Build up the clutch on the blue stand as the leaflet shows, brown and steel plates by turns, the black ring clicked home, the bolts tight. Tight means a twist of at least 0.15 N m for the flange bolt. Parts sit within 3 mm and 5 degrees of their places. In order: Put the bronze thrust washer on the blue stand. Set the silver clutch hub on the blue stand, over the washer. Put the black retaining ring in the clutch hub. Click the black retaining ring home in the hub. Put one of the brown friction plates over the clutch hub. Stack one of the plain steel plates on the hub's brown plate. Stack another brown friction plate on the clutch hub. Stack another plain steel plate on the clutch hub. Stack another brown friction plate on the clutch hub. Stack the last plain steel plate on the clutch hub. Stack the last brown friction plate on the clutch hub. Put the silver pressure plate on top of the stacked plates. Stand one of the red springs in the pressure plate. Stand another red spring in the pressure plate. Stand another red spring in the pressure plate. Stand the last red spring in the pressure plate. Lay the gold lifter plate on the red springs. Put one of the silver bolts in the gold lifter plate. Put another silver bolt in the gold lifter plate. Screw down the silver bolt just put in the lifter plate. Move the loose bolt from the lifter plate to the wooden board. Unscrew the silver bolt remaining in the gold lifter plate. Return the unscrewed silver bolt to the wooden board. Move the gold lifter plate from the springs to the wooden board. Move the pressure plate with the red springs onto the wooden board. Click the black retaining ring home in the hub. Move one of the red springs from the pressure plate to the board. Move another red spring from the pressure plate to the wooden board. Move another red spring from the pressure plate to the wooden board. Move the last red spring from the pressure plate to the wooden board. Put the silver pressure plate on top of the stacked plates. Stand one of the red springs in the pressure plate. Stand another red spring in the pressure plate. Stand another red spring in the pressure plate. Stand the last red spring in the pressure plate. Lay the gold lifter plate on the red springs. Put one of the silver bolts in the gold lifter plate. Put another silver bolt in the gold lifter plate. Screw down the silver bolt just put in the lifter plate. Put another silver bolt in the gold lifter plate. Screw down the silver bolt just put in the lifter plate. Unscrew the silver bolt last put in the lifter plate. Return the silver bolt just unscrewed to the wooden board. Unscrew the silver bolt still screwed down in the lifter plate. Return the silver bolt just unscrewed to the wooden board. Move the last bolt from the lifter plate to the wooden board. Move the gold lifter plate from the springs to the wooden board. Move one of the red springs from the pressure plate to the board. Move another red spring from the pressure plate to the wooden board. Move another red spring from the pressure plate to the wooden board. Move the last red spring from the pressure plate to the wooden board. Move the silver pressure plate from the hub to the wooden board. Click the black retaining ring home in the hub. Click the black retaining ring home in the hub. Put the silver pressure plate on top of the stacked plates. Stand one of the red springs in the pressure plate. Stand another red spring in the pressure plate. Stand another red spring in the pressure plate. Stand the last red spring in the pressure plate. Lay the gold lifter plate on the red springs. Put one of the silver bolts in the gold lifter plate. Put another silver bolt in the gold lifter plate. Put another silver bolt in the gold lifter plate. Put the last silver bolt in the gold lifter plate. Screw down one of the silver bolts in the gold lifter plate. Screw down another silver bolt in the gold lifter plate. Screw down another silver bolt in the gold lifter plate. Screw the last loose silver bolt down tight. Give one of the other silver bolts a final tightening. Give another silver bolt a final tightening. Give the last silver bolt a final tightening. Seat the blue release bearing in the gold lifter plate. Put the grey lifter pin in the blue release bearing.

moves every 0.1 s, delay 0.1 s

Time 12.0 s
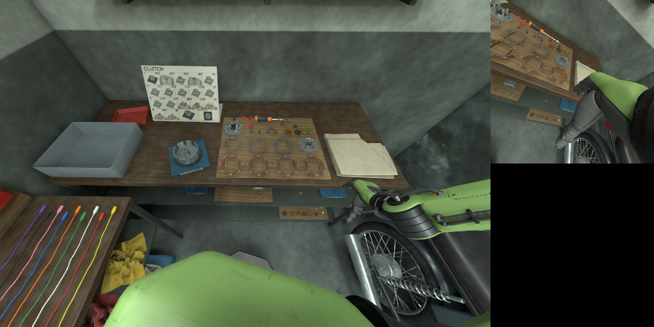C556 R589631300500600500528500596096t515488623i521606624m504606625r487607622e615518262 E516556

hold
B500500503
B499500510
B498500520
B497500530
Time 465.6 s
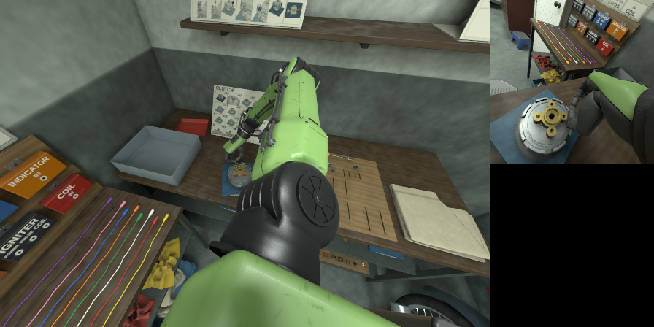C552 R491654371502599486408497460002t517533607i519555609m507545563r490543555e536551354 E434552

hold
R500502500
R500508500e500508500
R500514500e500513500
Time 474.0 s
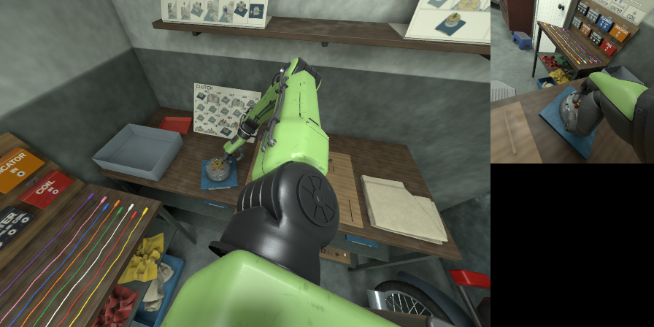C552 R491654371502599487407497463010t517529606i518565608m506544574r490540566e537551353 E434552

hold
hold
hold
R506503505500504499500t501498500i500502500
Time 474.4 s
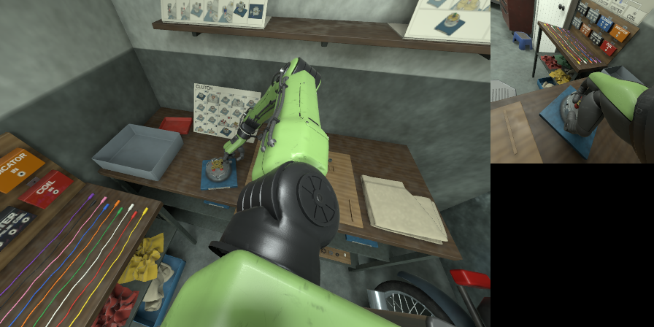C552 R490654371502599487407497463010t517529606i518565608m506544574r490540566e536552354 E434552

R515506510500508499500
R523509514501512499500t500499500
R527511517501515499500
R530512519501517498500
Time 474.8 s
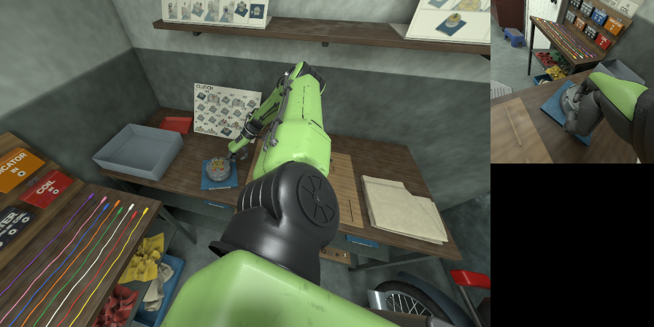C552 R496657375502599487404498473012t518528606i518566608m506544574r490540566e541554352 E434552

R531511519501517498500
R532511518501517498500
R532511518501518498500
R533510517501518498500
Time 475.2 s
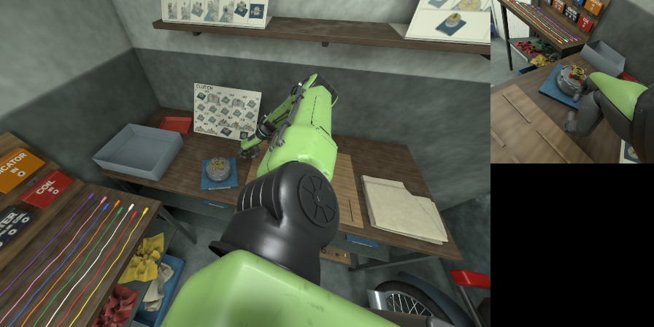C552 R510662383501599487400501498012t517528606i518566608m506544574r490540566e550560349 E434552

R533510516501517498500
R534510515502517498500
R534509514501517499500
R535509513501517499500
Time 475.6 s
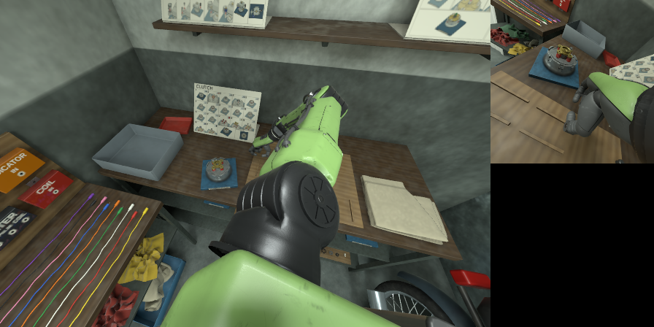C552 R524666390500599489403503525012t517528606i518566608m506544574r490540566e557565344 E434552

R535509512501517498500
R535508511501517498500
R536508510501517498500
R537508509501518498500
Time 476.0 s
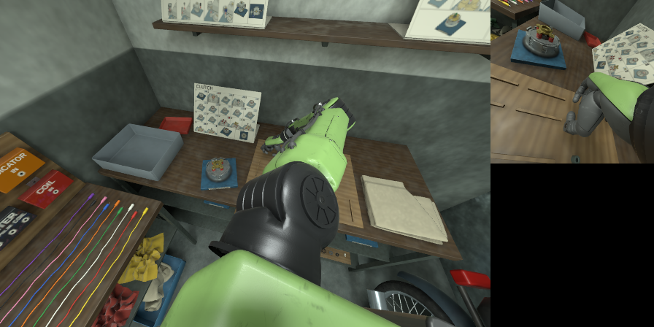C552 R539670395499599490413504549012t517528606i518566608m506544574r490540566e562570340 E434552

R537508507501518499500
R537508505501517499500
R537508503501517498500
R534509502502515498500
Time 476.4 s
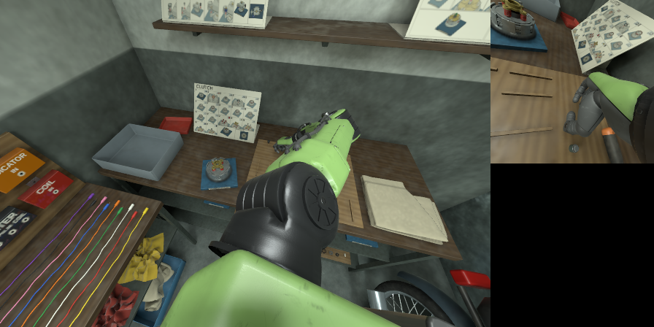C552 R555673398499600491429505570012t517528606i518566608m506544574r490540566e566576335 E434552

R529509500502513499500
R521507499502510499500
R515506499501507499500
R509504500501505499500
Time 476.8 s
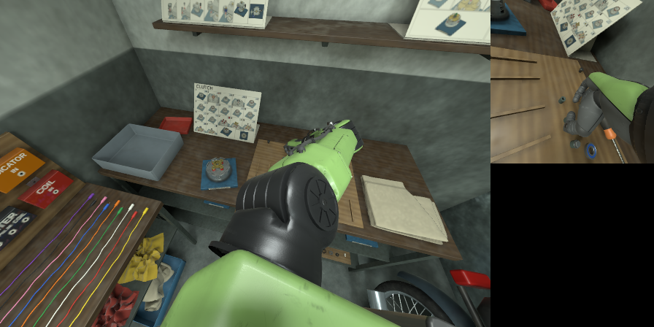C552 R568677399499600494444505583012t517528606i518566608m506544574r490540566e569580331 E434552

R505502500501503500500
R502501500
hold
hold
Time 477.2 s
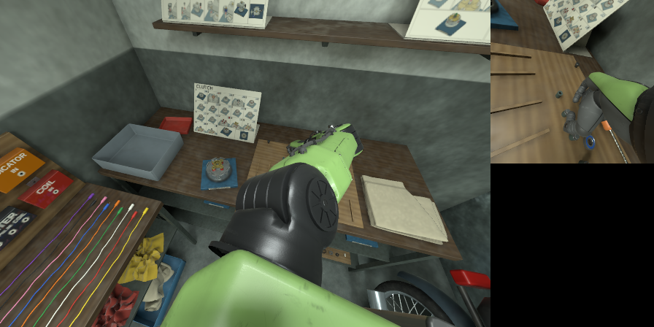C552 R571678399499600495448504586012t517528606i518566608m506544574r490540566e569582330 E434552

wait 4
R500505499501502499500
R500509499502503499500
R500509499503503499500
R500508500
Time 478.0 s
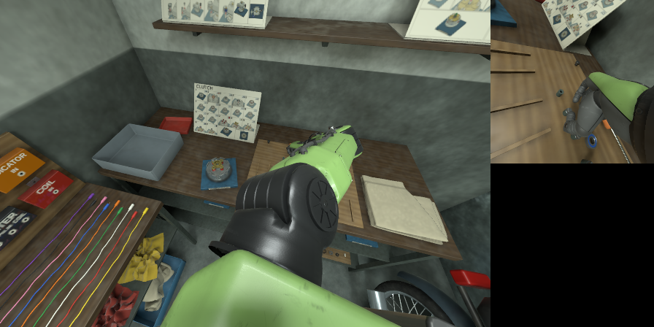C552 R571680398500600496450503587012t517528606i518566608m506544574r490540566e569583329 E434552

R500506500502502500500
R500504500
R499502500
hold
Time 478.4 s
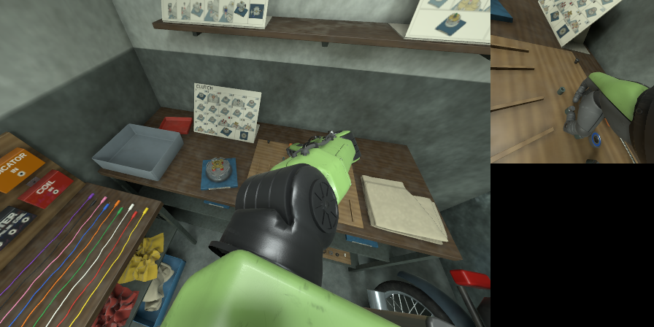C552 R571683398500600499453501588012t517528606i518566608m506544574r490540566e569586328 E434552

R500500500
Rt500504500i500496500
Rt500505500i500495500
Ri500495500
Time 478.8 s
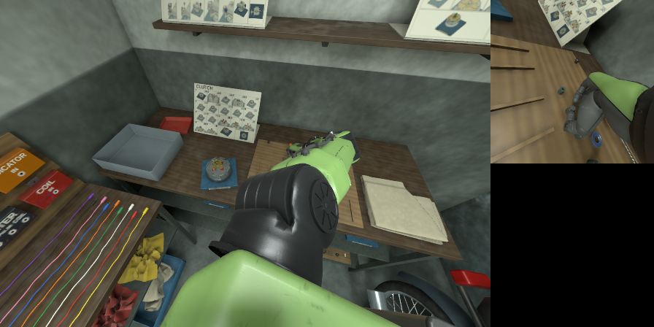C552 R571683398500600499453500588009t517530606i518565608m506544574r490540566e569586328 E434552

Ri500495500
Ri500495500
Rt500496500i500495500
Ri501495500
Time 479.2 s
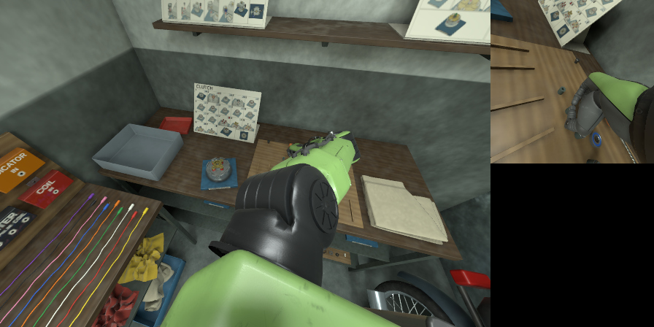C552 R571683398500600499453500588003t517533607i518559608m506544574r490540566e569586328 E434552

Ri501495500
Ri501495500
Rt500503499i500498498
Rt501505498i501496496m500500497r500500497
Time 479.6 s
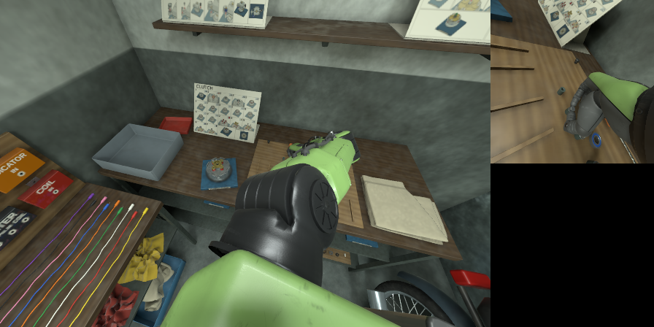C552 R571683399500600499453500588005t517529606i519555609m506544574r490540566e569586328 E434552

Rt501505498
Rt501504499i501495497m500500497r500500497
Rm500500497r500500497
Rm500500497
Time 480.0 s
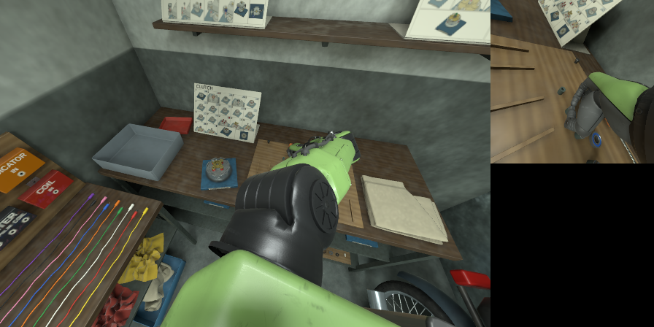C552 R571683399500600499453500588002t518533606i519556608m506544571r490540563e569586328 E434552

Rm500500497r500500497
Rt500502498m500500497r500501497
R500500500
R500495500499499500500m500500497r500501497
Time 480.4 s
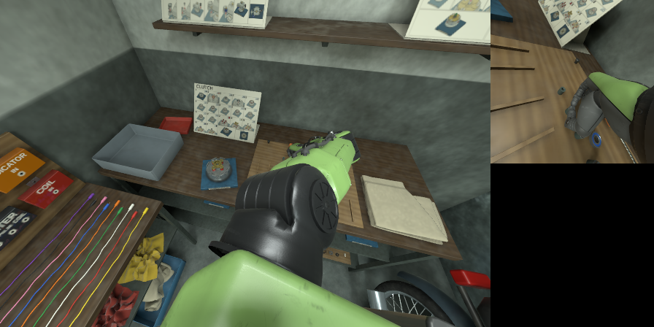C552 R571683399500600499453501588002t518533606i519556609m507544567r490541559e569586328 E434552

R500490501498497500500
R500486501497494500500m500500497r500501498
R499485500498491501500
R494486499499487501500
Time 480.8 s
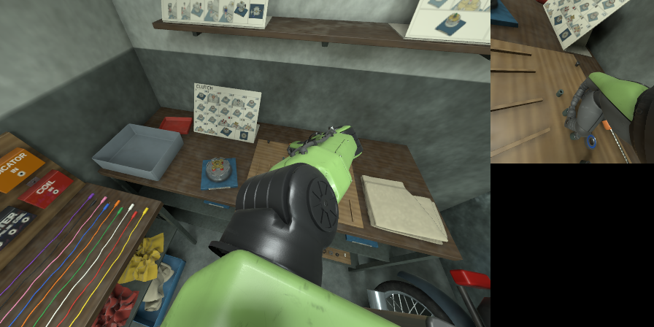C552 R571678399500600496447503585002t518533606i519556609m507544564r490542556e569583329 E434552

R489488498500484500500
R482490498500482500500
R476491497500482501500
R471491496500482501500
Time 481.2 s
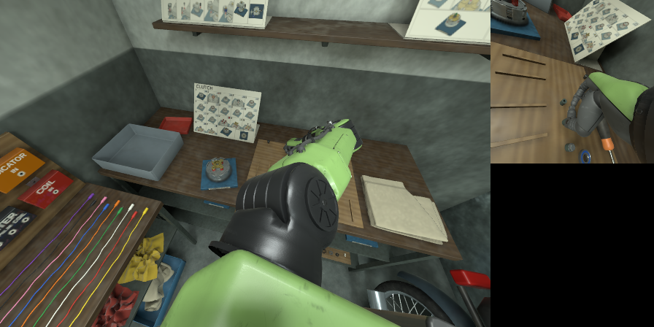C552 R565674398500600496428503570002t518533606i519556609m507544563r490542556e568580332 E434552

R468491496499482501500
R467491495499482501500
R466491495500482501500
R465491494500482501500
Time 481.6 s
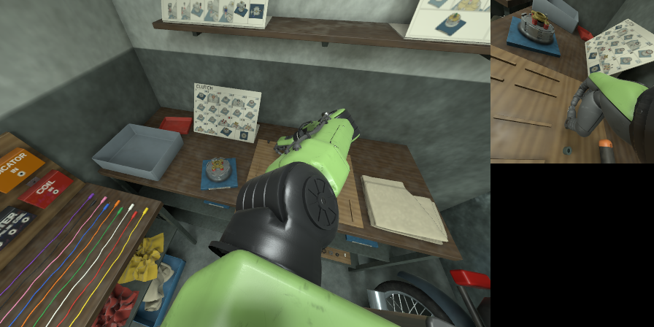C552 R551670396500600496412502548002t518533606i519556609m507544563r490542556e566575336 E434552

R463490493500482501500
R463489493500482501500
R463489492500482501500
R462489491500482501500
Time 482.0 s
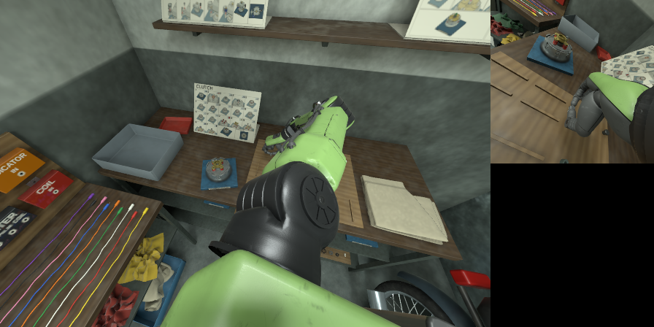C552 R536666394500600496402501522002t518533606i519556609m507544563r490542556e561569341 E434552

R462488490500482501500
R462488490500482500500
R462487489500482500500
R461486489500482501500
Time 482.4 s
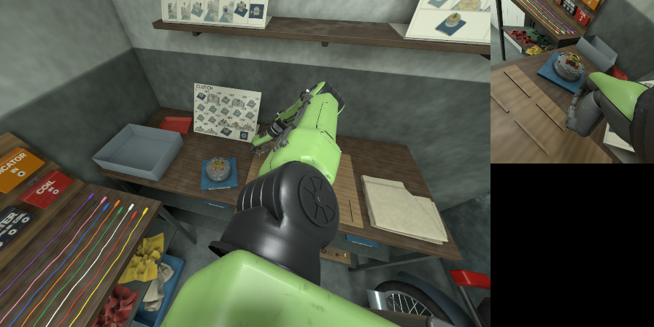C552 R519661390501600496400501495002t518533606i519556609m507544563r490542556e553563346 E434552

R461486488500482501500
R462485487500482501500
R462485487500482501500
R462484486501482501500
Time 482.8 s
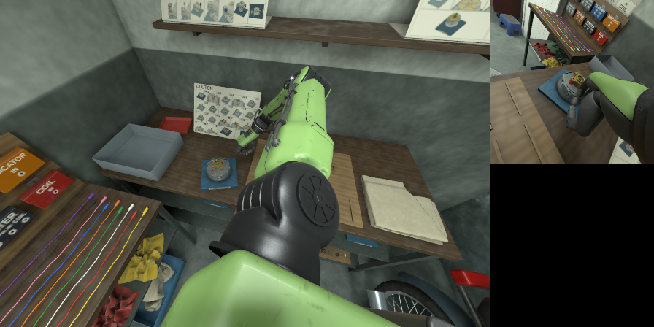C552 R502655385501600497405500468002t518533606i519556609m507544563r490542556e543556351 E434552

R462483485501481500500
R462482485501482500500
R463482484501483500500
R467483485501484501500
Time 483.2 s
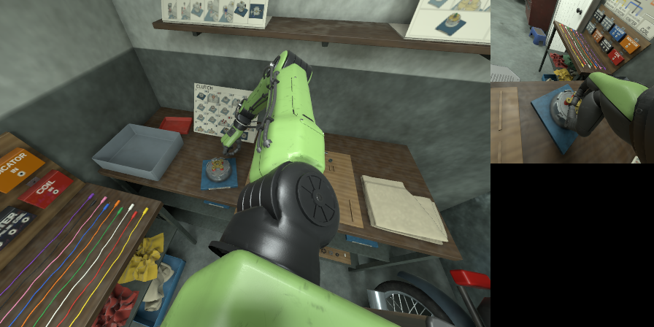C552 R486648379501600498418500443002t518533606i519556609m507544563r490542556e530548355 E434552

R472484486501485501500
R479487489500489500500
R485491492500493500500
R490495494500495500500
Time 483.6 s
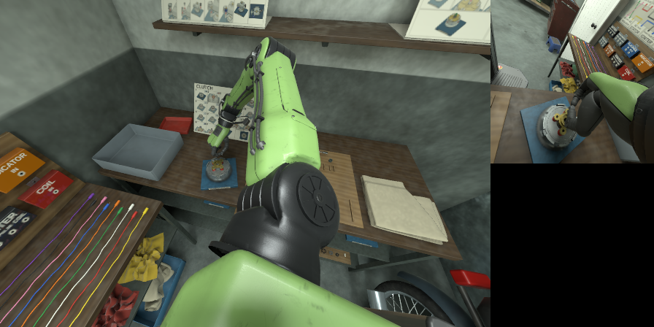C552 R475642373501600500430501428002t518533606i519556609m507544563r490542556e519542355 E434552

R494497497500497501500
R498498499
R500499499500500500500
hold
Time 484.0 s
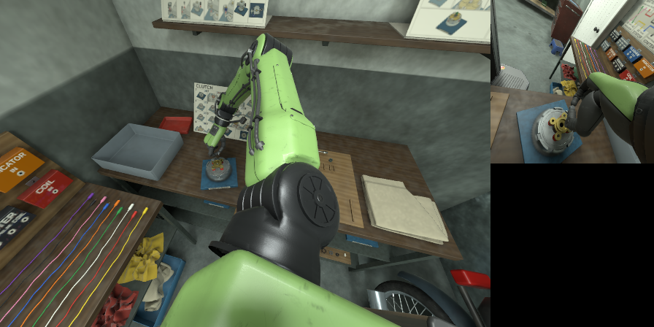C552 R472640372500600500433500426002t518533606i519556609m507544563r490542556e517540355 E434552

hold
hold
R500504500e500505500
R500512501e500512500
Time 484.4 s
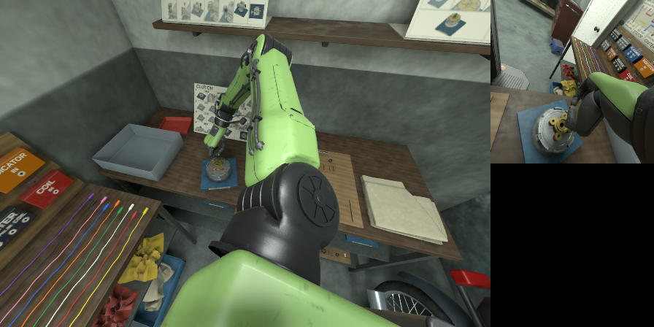C552 R473641372501600500433501426002t518533606i519556609m507544563r490542556e517540355 E434552

R500520501e500519500
R499526500t499502498i501494497m500501499r500501500e499523500
R499528500e499523500
R499526500e500523500
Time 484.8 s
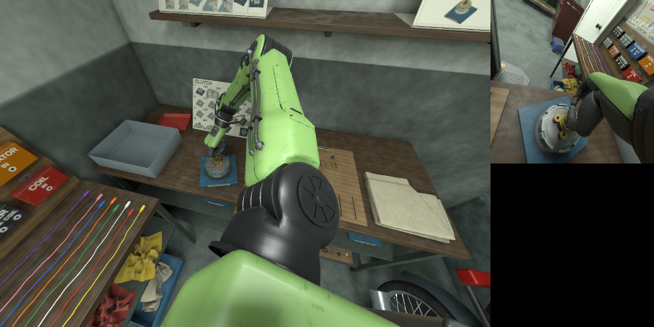C552 R473642372501600501433501426002t518533606i519556609m507545563r490543556e517539355 E434552

R499524501e500522500
R499521501e500522500
R499515501e500520500
R499507500
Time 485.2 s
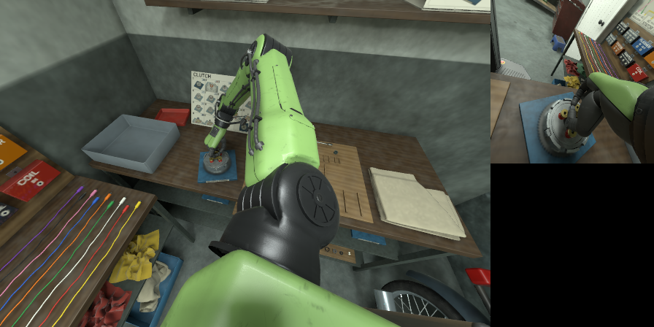C552 R473641372501600501433501426002t517533606i519556609m507545562r490543556e517539355 E434552

hold
hold
hold
R500501500
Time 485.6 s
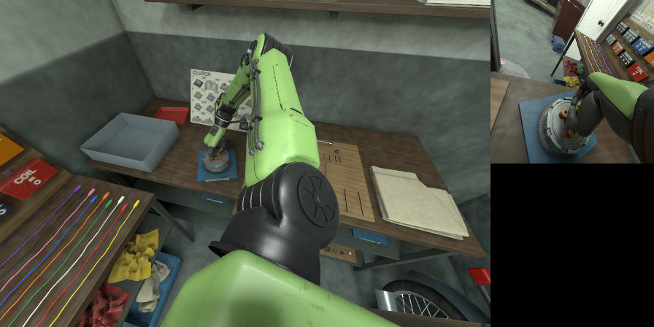C552 R472641372501600500433501426002t517533606i519556609m507545562r490543556e517540355 E434552

hold
hold
hold
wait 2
R500500500
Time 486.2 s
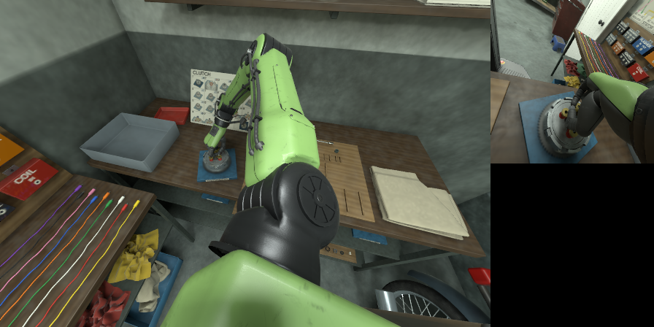C552 R472641372501600500433501426002t517533606i519556609m507545562r490543556e517540355 E434552

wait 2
R500499500499502498500
R500497500497505496500
R500496500496506495500
R499496500496507494500
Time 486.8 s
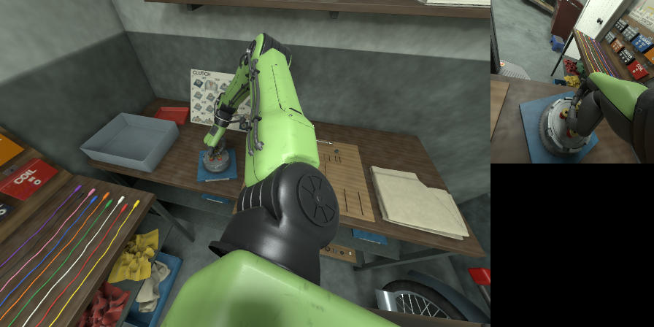C552 R473640372504600498431501428002t517533606i519556609m507545562r490543556e516540355 E434552

R499496500496506495500
R500497500497504496500
R500498500498503498500
R499499500499502499500
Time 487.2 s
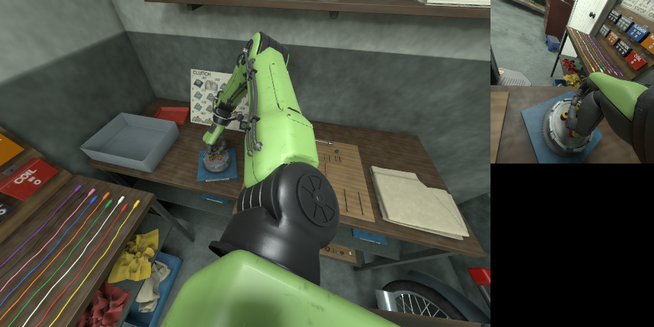C552 R473639372511599492425503434002t517533606i519556609m507545562r490543556e514540355 E434552

hold
hold
R500500500
hold
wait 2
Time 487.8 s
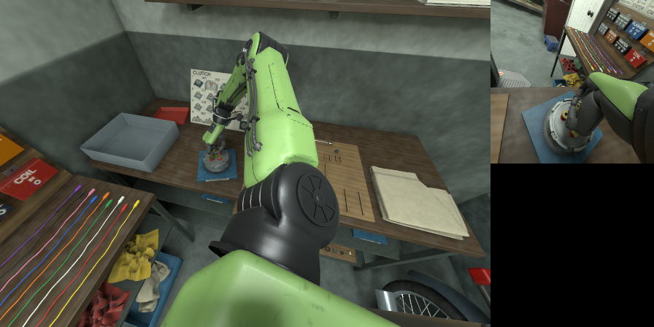C552 R473639372512599491424503435002t517533606i519556609m507545562r490543556e514539355 E434552

hold
R500501500
R500503500e499503500
R500504499e499504500
R499503500e499504500
R499503500e499503500
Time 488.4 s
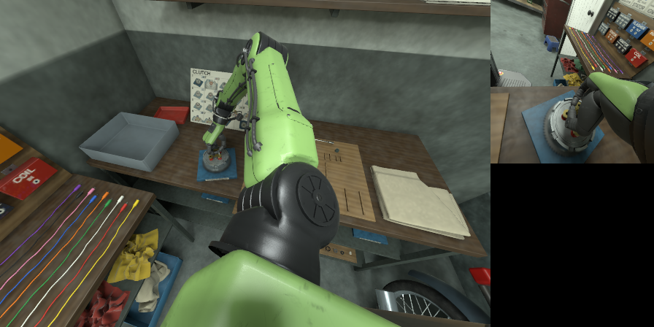C552 R473639372512599491424503435002t517533606i519556609m507545562r490543556e514539355 E434552

R500504500e499504500
R500504500e499504500
R500505500e499505500
R500505500e499505500
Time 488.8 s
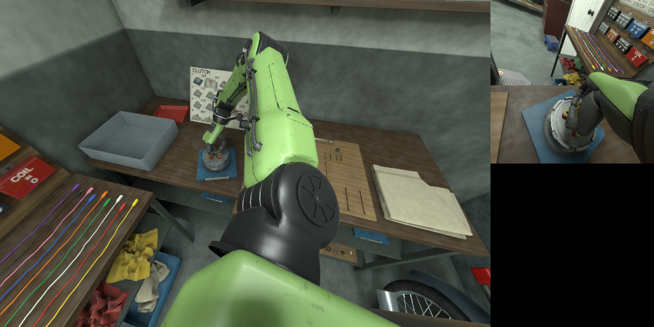C552 R473638372512599491424503435002t517533606i519556609m507545562r490543556e514539355 E434552

R500504499e499504500
R500504499e499504500
R500504499e499504500
R500504500e499504500
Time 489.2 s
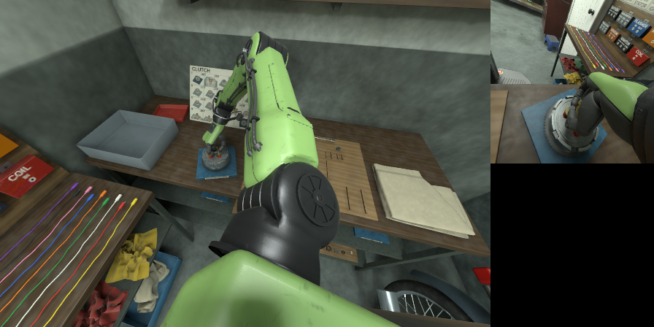C552 R473638372512599491424503435002t517533606i519556609m507545562r490543556e514539355 E434552

R500503500e499503500
R500502500e499502500
R500501500e499502500
R500501500
